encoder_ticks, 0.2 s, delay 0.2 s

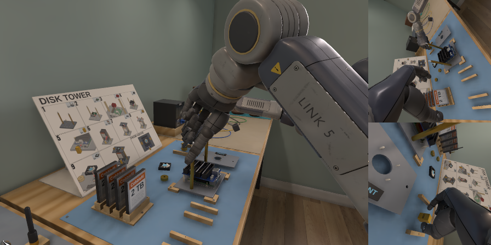R joints 28 42 -35 59 55 -56 -94, 672 -205 35, 56 -14 -82, 25 97 0, 19, tips 15 23 124, 15 70 126, 6 44 74, -10 40 66, -21 39 60. L joints 56 45 -52 114 61 -89 -52, 482 201 208, 44 14 -89, -31 95 0, 82, tips 15 2 124, 24 -95 125, 6 -95 125, -10 -40 66, -21 -40 59. Torso joints 586. Base. Camera 339 552 362, 41 -87 -27, -90 -43 2
2365,2523,1645,2724,2677,1408,974,19,15,23,124,15,70,126,6,44,74,-10,40,66,-21,39,60,2682,2565,1455,3342,2737,1037,1458,82,15,2,124,24,-95,125,6,-95,125,-10,-40,66,-21,-40,59,586,0,0,2048

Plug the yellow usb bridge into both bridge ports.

2345,2537,1654,2660,2697,1441,938,19,15,23,124,15,69,126,6,44,74,-10,40,66,-22,39,59,2682,2565,1455,3343,2737,1036,1458,82,15,2,124,24,-95,125,6,-95,125,-10,-40,65,-21,-40,58,586,0,0,2048
